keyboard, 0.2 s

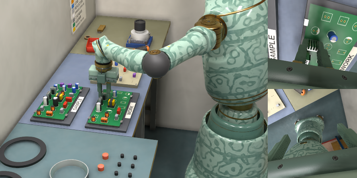R 173 652 2010, 0 100 0, 39 0 92, 110. L -110 929 1536, 0 100 0, 98 0 -20, 22. Base. Camera 953, 0 51 86, 100 -1 0

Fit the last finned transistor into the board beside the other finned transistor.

L> d1 r1 z15
